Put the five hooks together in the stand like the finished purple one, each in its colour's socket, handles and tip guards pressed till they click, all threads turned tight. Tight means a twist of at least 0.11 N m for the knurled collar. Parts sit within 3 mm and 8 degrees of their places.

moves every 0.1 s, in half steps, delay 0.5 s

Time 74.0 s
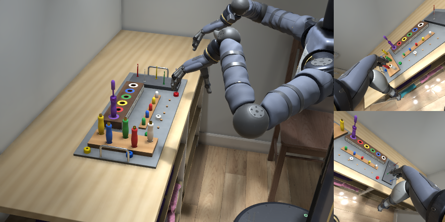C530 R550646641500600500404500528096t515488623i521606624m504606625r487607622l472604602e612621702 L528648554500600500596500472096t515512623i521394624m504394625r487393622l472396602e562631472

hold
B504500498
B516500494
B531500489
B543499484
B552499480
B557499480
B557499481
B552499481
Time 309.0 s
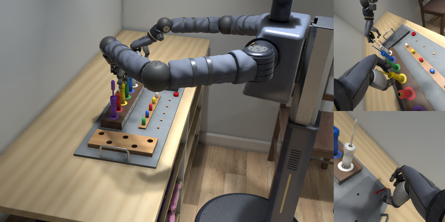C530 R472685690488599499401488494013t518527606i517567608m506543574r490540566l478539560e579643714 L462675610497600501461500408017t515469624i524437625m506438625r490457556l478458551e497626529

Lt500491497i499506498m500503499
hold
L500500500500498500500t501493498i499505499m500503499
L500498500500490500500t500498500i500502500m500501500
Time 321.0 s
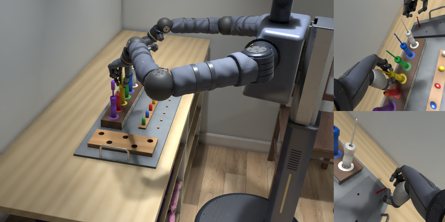C530 R472685690488599499401488494013t518527606i517567608m506543574r490540566l478539560e579642714 L462675610497600497560500420014t517467624i524436625m505439624r490457556l478458551e501629514

L501500502500500500500
Lt497475490i497519494
Lt512480492i497515496m500507497
hold
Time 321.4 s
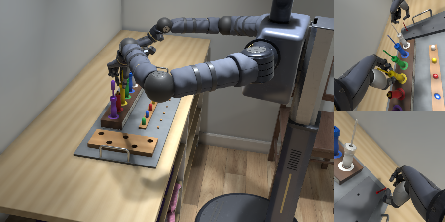C530 R472685690488599499401488494013t518527606i517567608m506543574r490540566l478539560e579642714 L462675610497600499544500410014t519467624i524435625m505440624r490457556l478458551e501629514

Lt512486495i499510497m500510496
Lt512486494
Lt511485494i499511496m499511495
L505500497t511491496i498509497m499508497r500500501l500501501
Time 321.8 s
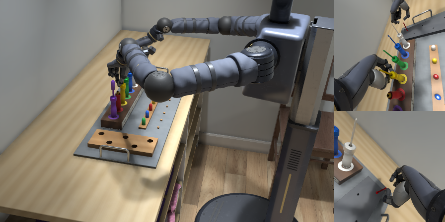C530 R472685691488599499401488494013t518527606i517567608m506543574r490540566l478539560e579642714 L462675611497600499544501410000t503454619i523441624m506444622r490457556l478458551e501629514

Lt509505501i499500499m499500499r500501504
Lt508519505i500492501m500492502r500502508l501503505
Lt508523505i500490501m500490502r500501505l501502508
Lt509525506i500490501m500492502
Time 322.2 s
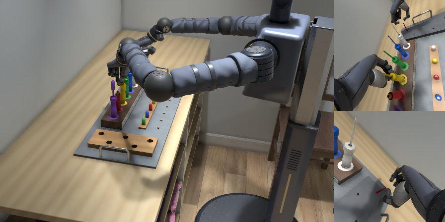C530 R472685691488599499401488494013t518527606i517567608m506543574r490540566l478539560e579642714 L461675611497600499543501410000t507451619i524444624m507442624r490457556l478458551e501629514

Lt508526505i500495500r500500502
Lt509526505
Lt508526505r500500502
Lt507525504m500501499r500500502
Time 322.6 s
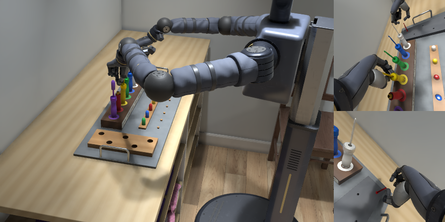C530 R472685691488599499401488494013t518527606i517567608m506543574r490540566l478539560e579642714 L461675611496600499543501410001t509455619i523439625m507438625r490459562l478460554e501629514

Lt506524504
Lt505523503r500501501
hold
Lt503511500
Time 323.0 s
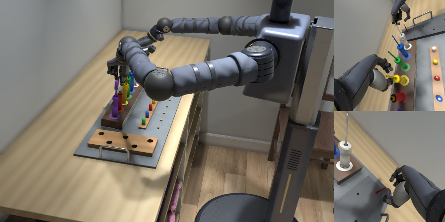C530 R472685691488599499401488494013t518527606i517567608m506543574r490540566l478539560e579642714 L461674612496600500543501410018t515466621i524432625m507432626r490459564l479461559e501629515

Lt496490499
Lt494484499
Lt495485499
hold
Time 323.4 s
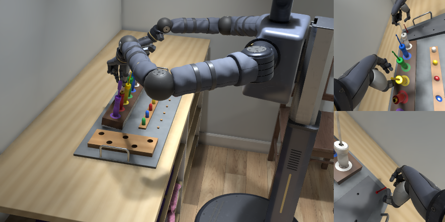C530 R472685691488599499401488494013t518527606i517567608m506543574r490540566l478539560e579642714 L462675611497600498543500410038t520486626i524432625m507433625r490460566l479461559e501629514

hold
R503520498t500505500i501494499 L500488500t500505500i500494500m500493500
R504540499 L501474502500502500500t500507500i500493500m500492500
R503542500i501495500 L502454503t500506500
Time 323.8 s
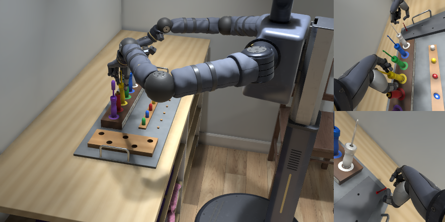C530 R472685690488599499401488494013t518527606i517567608m506543574r490540566l478539560e579642714 L462675610497600499544500410031t516479625i524432625m507433625r490460566l479461559e501629514

R502534499i500495500 L502438503
R502522499t500501500i500495500 L501428502
R500510500t500501500i501495500 L502430496
R500504500t500503500i501495500 L511440475498494501500
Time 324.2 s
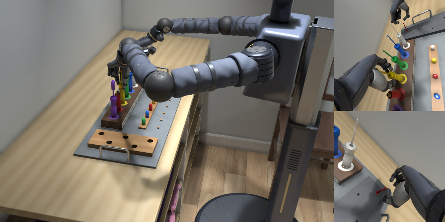C530 R472688690488599499401488494009t517530606i518564608m506543574r490540566l478539560e579644714 L462674610497600499544500410032t515477625i524429625m507430625r490460566l479461559e501628514

Rt500504500i501495500 L521452450498486501500
Rt500504500i500495500 L530468429500480500500e529478437
Rt500503500 L535478416500478500500
Rt500500499i500498499r500501499 L538486409500474500500
